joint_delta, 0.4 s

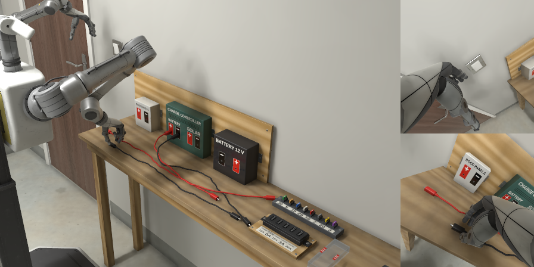R joints 107 28 -116 136 -138 76 -34, 421 -66 896, 3 5 -100, 100 -2 3, 26, tips 15 29 134, 26 71 135, 6 72 135, -11 43 71. L joints 69 87 -29 124 88 -93 55, 552 353 1277, 0 0 -100, -100 0 0, 104, tips 9 10 133, 25 -112 135, 6 -113 135, -11 -113 131. Torso joints 726. Base. Camera -543 -1644 1859, 62 64 -45, 73 -69 1

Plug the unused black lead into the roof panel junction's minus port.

R475475498479486512506492t501505500i500496500m501495500r500500500 L500500500501500500501500 B500500500
